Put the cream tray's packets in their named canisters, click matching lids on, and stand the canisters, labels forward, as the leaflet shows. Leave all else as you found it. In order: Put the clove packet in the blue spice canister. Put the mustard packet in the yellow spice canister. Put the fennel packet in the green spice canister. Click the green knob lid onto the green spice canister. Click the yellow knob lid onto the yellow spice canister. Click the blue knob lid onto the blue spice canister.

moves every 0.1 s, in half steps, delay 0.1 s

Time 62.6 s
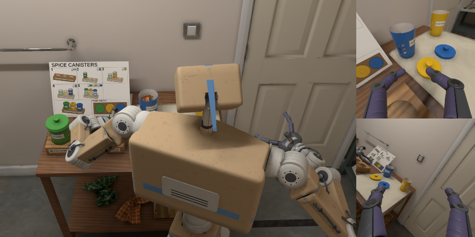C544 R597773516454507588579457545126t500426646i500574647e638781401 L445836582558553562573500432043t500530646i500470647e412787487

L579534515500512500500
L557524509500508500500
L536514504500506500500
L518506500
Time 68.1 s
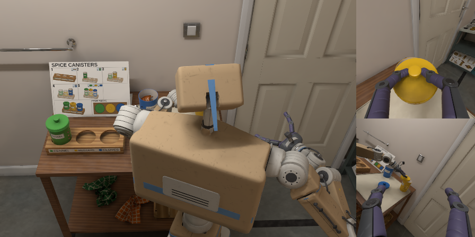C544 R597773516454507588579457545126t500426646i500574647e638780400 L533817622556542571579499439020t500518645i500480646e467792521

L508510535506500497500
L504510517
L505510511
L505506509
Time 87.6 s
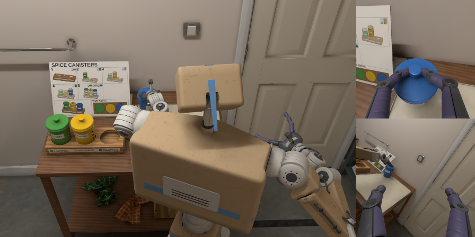C544 R597773516454507588579457545126t500426646i500574647e638780400 L462824626475548584596500528020t500519646i500481646e473797511

L499526494
L497518494
L499502494
L499482494
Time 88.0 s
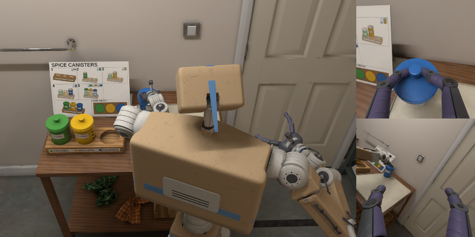C544 R597773516454507588579457545126t500426646i500574647e638781401 L462824626475548584596500528020t500518646i500481646e473797511

L498456496
L499432494
L500428486500504500500
L499436472500506500500
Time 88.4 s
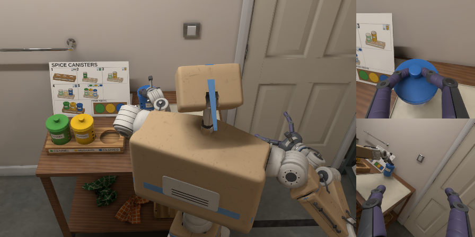C544 R597773516454507588579457545126t500426646i500574647e638780400 L462817625476550583596500528020t500518646i500481647e474797511

L498456445500514500500
L499478419500522500500e468536426
L498492399502528500500e460540399
L498496399502528500500
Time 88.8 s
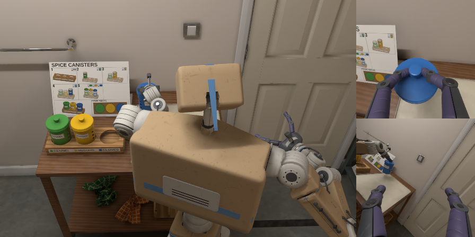C544 R597773516453507588579457545126t500426646i500574647e638780400 L463808612487550586599500515020t500518646i500481647e469803497

L498498415500524500500
L497498443500516500500
L500500470500510498500
L499500490
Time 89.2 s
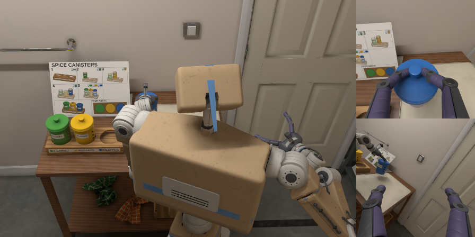C544 R597773516454507588579457545126t500426646i500574647e638781401 L463807596499550587600501501020t500518646i500481647e465806483

hold
L498498498
L498496498500500500500
hold
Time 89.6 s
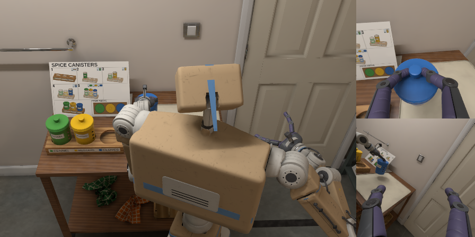C544 R597773516454507588579457545126t500426646i500574647e638781400 L463808596500550587600500500020t500518646i500481647e465806483

L489498493
L478498485500502500500
L459496475500504500500
L442498463500504500500
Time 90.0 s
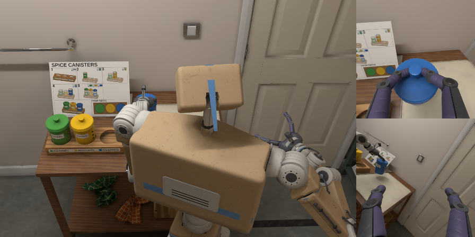C544 R597773516454507588579457545126t500426646i500574647e638781400 L461808594501550587600500499020t500518646i500481647e462806480

L423500449498506500500
L410500439496506500500
L407502433492508499500
L407500431492508499500
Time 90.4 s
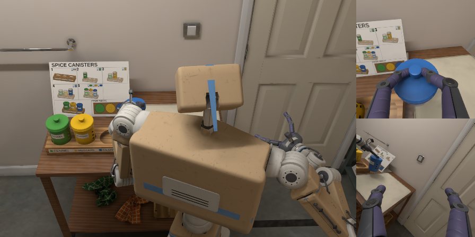C544 R597773516453507588579457545126t500426646i500574647e638781400 L444808583503551586600501496020t500518646i500481647e439803474

L410496441490508499500
L414494460488510501500
L423496483486510500500
L436496499486510500500
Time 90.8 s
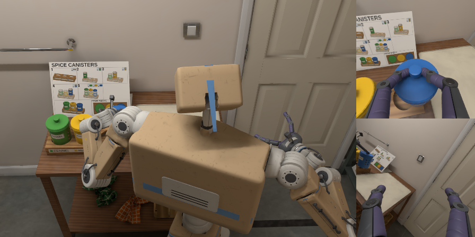C544 R597773516454507588579457545126t500426646i500574647e638781401 L426808572508557582599501489020t500518646i500481647e418792468

L455496509488508501500
L470496513490506503500
L485494510
hold
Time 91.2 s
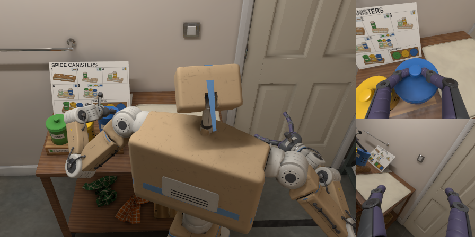C544 R597773516454507588579457545126t500426646i500574647e638781401 L417808574512564576599500484020t500518646i500481647e409785473

hold
hold
hold
hold
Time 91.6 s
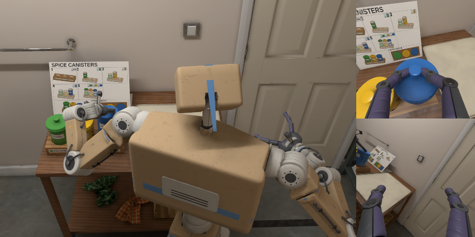C544 R597773516454507588579457545126t500426646i500574647e638781401 L417808574512564576599500484020t500518646i500481647e409785474

L502498498
hold
L502496496
hold
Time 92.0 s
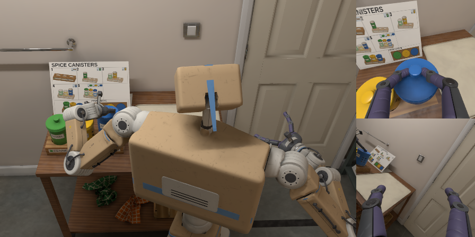C544 R597773516454507588579457545126t500426646i500574647e638781401 L417808574512564576599500484020t500518646i500481647e409785473

hold
hold
L500502498
L500508500
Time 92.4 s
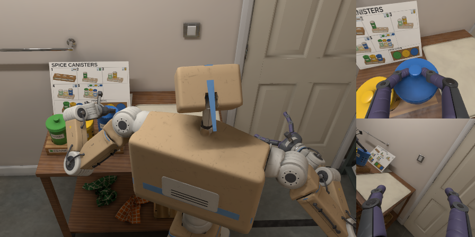C544 R597773516454507588579457545126t500426646i500574647e638781401 L417808574512564576599500484020t500518646i500481647e409785473

L500512502498500500500
L500514502
L501510506
L503506506502500498500
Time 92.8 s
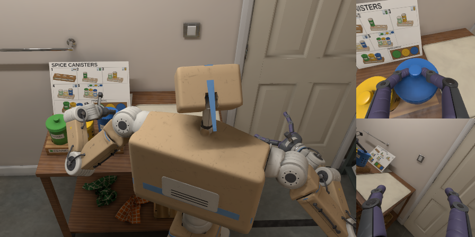C544 R597773516454507588579457545126t500426646i500574647e638781401 L417811575512565575599500484020t500518646i500481647e410787474

L502506498508500497500
L500508486514500498500
L495510473520500498500
L496514469523500497500
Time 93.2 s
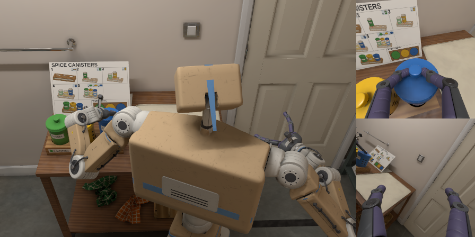C544 R597773516454507588579457545126t500426646i500574647e638781401 L417813575513559579599500484020t500518646i500481647e417791468

L495522473516498498500
L498526484510498499500
L499524490
L499518494
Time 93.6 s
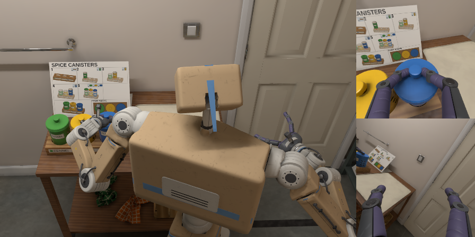C544 R597773516454507588579457545126t500426646i500574647e638781401 L416819570514550585599500484020t500518646i500481647e426795461

hold
L500506498
L500504500
hold
